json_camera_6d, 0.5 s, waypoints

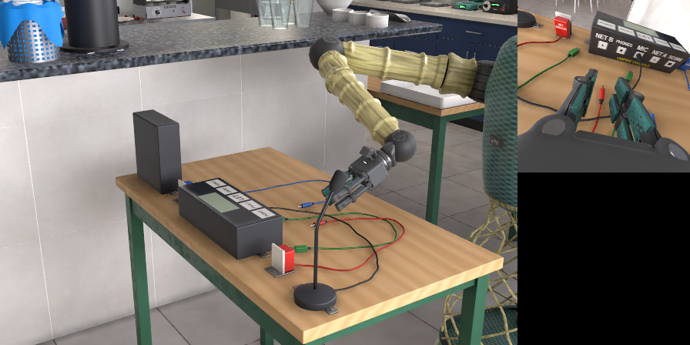R 199 64 1740, -78 59 -21, -45 -30 84, 32. Base. Camera 731, -1 -94 -34
{"arm": {"position": [0.199, 0.064, 1.740], "rotation": [-0.430, -0.753, -0.498, -0.451, -0.298, 0.841], "gripper": 0.032}, "base": [0.000, 0.000, 0.000]}

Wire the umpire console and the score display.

{"arm": {"position": [0.172, 0.108, 1.751], "rotation": [-0.422, -0.750, -0.509, -0.489, -0.285, 0.825], "gripper": 0.031}, "base": [0.000, 0.000, 0.000]}
